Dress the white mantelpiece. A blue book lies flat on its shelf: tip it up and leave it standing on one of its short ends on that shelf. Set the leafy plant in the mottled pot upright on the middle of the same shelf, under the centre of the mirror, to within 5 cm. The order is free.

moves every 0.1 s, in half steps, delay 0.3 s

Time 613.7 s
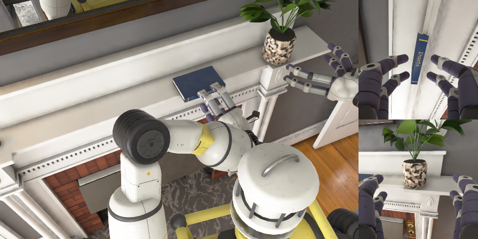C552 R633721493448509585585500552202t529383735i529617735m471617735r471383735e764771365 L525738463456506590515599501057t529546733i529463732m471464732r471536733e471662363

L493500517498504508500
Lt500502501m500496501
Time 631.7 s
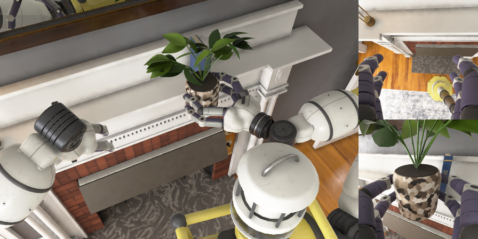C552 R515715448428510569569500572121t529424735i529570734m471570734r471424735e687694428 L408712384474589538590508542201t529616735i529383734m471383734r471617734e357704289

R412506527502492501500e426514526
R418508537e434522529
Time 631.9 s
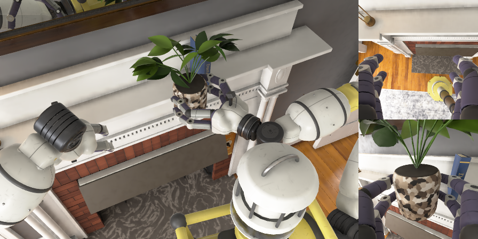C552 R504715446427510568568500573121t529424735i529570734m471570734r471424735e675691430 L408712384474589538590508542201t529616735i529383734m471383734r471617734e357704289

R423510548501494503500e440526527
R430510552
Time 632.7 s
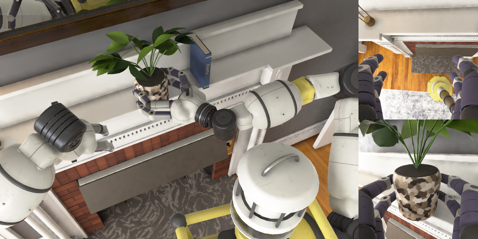C552 R468720462423510564564500577121t529424735i529570734m471570734r471424735e645697441 L408712384474589538590508542201t529616735i529383734m471383734r471617734e357704288

R504506505e502508504
R503502502e501504503
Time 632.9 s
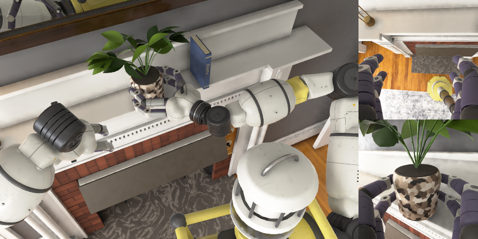C552 R465722466423510563563500577121t529424735i529570734m471570734r471424735e643700443 L408712384475589538590508542201t529616735i529383734m471383734r471617734e357704288

hold
hold
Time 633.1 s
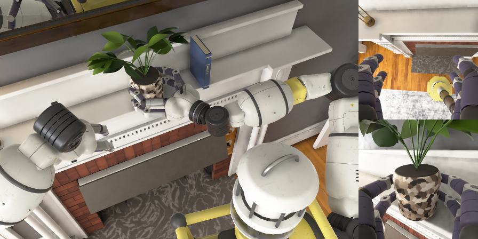C552 R464724467423509563563500577121t529424735i529570734m471570734r471424735e642701444 L408712384475589538590508542201t529616735i529383734m471383734r471617734e357705288

R500498500500498500500
hold
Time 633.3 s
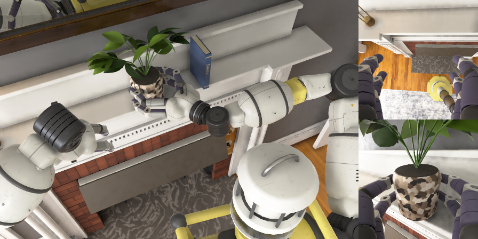C552 R464724467423509563563500578121t529424735i529570734m471570734r471424735e643702444 L408712384475589538590508542201t529616735i529383734m471383734r471617734e357704288

hold
hold
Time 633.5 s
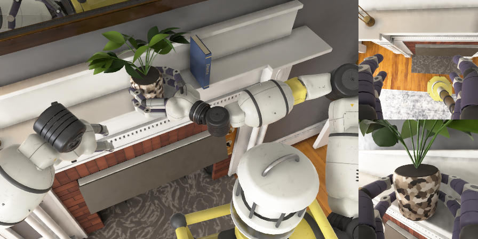C552 R465724467423509563563500577121t529424735i529570734m471570734r471424735e643702444 L408712384475589538590508542201t529616735i529383734m471383734r471617734e357704288

hold
hold
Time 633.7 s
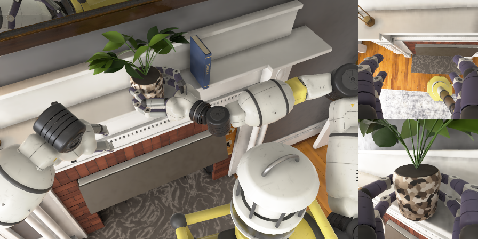C552 R464724467422509562563500578121t529424735i529570734m471570734r471424735e643702444 L408712384475589538590508542201t529616735i529383734m471383734r471617734e357705288

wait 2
Ri500476498m500475498r500526498
R500500500t500507500i500488500m500488500r500513500
Rt500499500i500501500m500501500r500499500
Rt500498500i500502500m500502500r500498500
Rt500496500i500504500m500504500r500496500
Rt500489500i500515500m500515500r500489500
Rt500479500i500527500m500527500r500477500
Rt500471500i500532500m500532500r500469500
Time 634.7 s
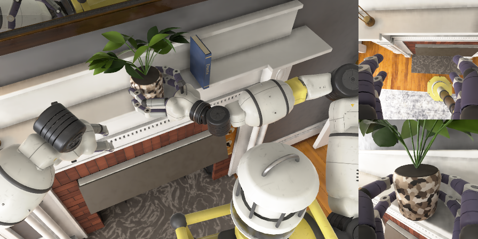C552 R464724467422509562563500578124t529422735i529571735m471572735r471423735e643702445 L408712384475589538590508542201t529616735i529383734m471383734r471617734e357704288

Rt500475500i500530499m500530499r500478500
Rr500485499
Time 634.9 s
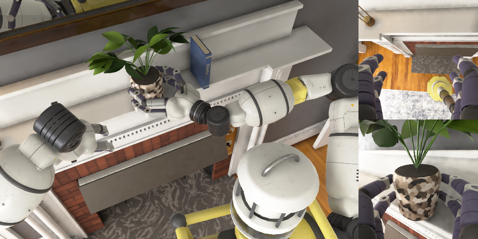C552 R464724467422509562563500578134t529417735i529577735m471577735r471418735e643702445 L408712384475589538590508542201t529616735i529383734m471383734r471617734e357704288

Rt500494500
Rt500497500
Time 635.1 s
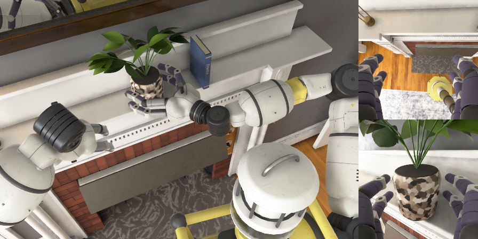C552 R464724467422509562563500578175t529399735i529599735m471599735r471398735e643702445 L408712384475589538590508542201t529616735i529383734m471383734r471617734e357704288

Rt500499500
hold
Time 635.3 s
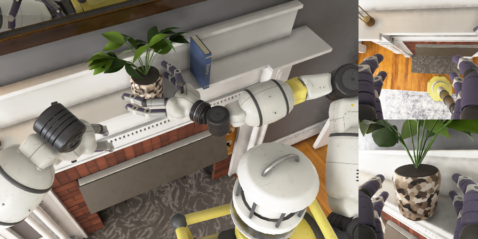C552 R464724467422509562563500578202t529385735i529616734m471616734r471387735e643702445 L408712384475589538590508542201t529616735i529383734m471383734r471617734e357704288

hold
hold
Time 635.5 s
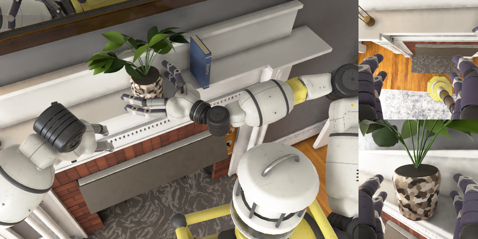C552 R464724467422509562563500578202t529383735i529617734m471617734r471383734e643702445 L408712384475589538590508542201t529616735i529383734m471383734r471617734e357704288

R518498485500502500500
R539496470
R556492456e540482487
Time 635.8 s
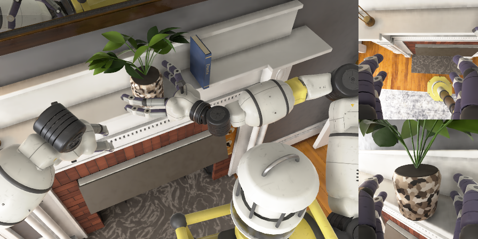C552 R464724467422509562563500578202t529383735i529617734m471617734r471383734e643702445 L408712384475589538590508542201t529616735i529383734m471383734r471617734e357704288

R563488451e549476480
R565484448e550476478
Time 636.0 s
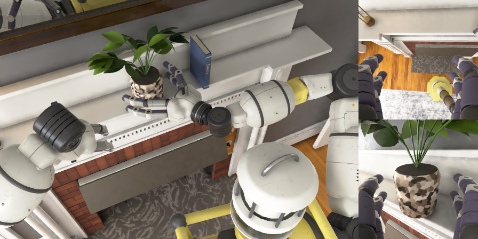C552 R467724466423509563563500578202t529383735i529617734m471617734r471383734e644702444 L408713384475589538590508542201t529616735i529383734m471383734r471617734e357704288

R565486445e550478478
R565486445e549476476 L500500500
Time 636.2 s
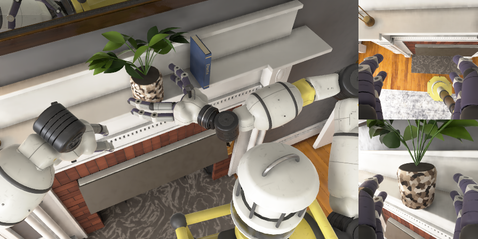C552 R473723461423508563563500578202t529383735i529617734m471617734r471383734e648701443 L408712384475589538591508542201t529616735i529383734m471383734r471617734e357705288

R562488450e547480475
R548488461e538482478
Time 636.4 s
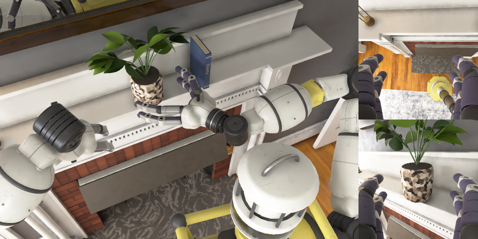C552 R480721455423508563563500578202t529383735i529617734m471617734r471383734e654698441 L408712384475589538591508542201t529616735i529383734m471383734r471617734e357705288

R535494472
R518494485
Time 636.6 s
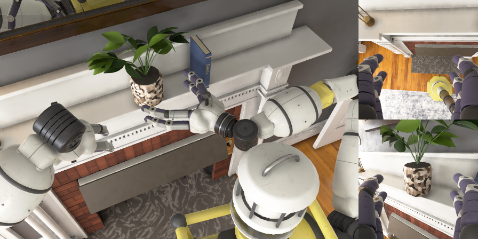C552 R487720449423508563563500578202t529383735i529617734m471617734r471383734e660696439 L408712384475589538591508542201t529616735i529383734m471383734r471617734e357705288

R506500494
hold
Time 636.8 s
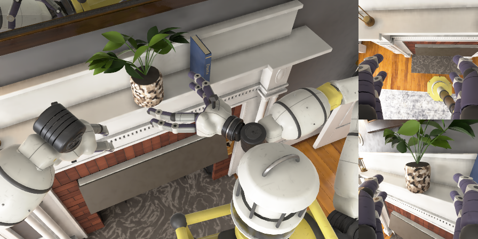C552 R492719445423508563563500578202t529383735i529617734m471617734r471383734e664695437 L408712384475589538591508542201t529616735i529383734m471383734r471617734e357705288

hold
hold
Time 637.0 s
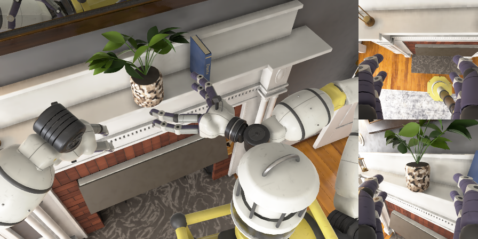C552 R494718444423509563563500578202t529383735i529617734m471617734r471383734e666694436 L408712384475589538591508542201t529616735i529383734m471383734r471617734e357705288

hold
hold
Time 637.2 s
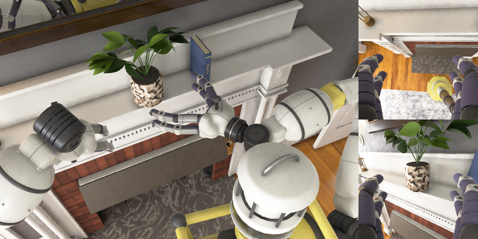C552 R493719444423509563563500578202t529383735i529617734m471617734r471383734e666694436 L408713384475589538590508542201t529616735i529383734m471383734r471617734e357704288

hold
hold
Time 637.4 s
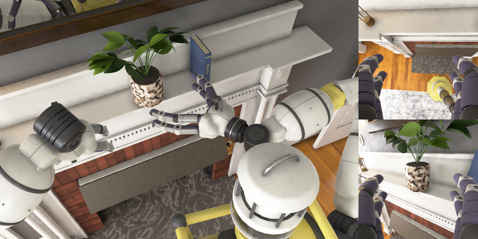C552 R493719444423509563563500577202t529383735i529617734m471617734r471383734e666694436 L408712384475589538590508542201t529616735i529383734m471383734r471617734e357704288

hold
hold
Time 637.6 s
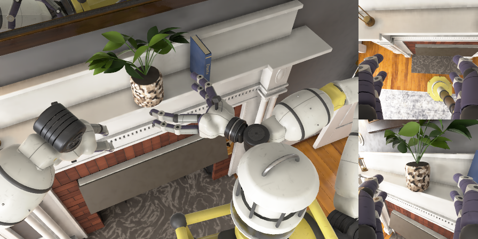C552 R493719444423509563563500577202t529383735i529617734m471617734r471383734e666694436 L408712384475589538590508542201t529616735i529383734m471383734r471617734e357704288

hold
hold
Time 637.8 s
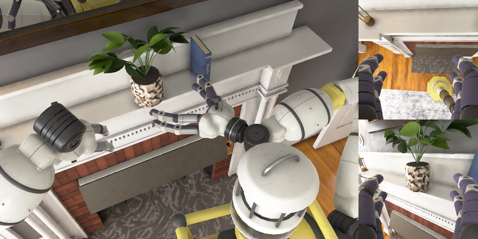C552 R493719444423509563563500577202t529383735i529617734m471617734r471383734e666694436 L408712384475589538590508542201t529616735i529383734m471383734r471617734e357704288

hold
hold
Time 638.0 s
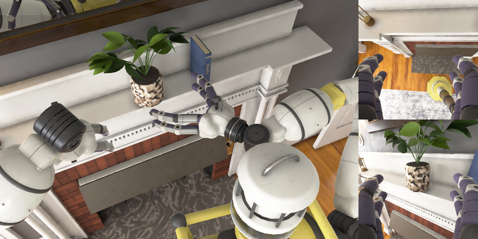C552 R493719444423509563563500577202t529383735i529617734m471617734r471383734e666694436 L408712384475589538590508542201t529616735i529383734m471383734r471617734e357704288

done
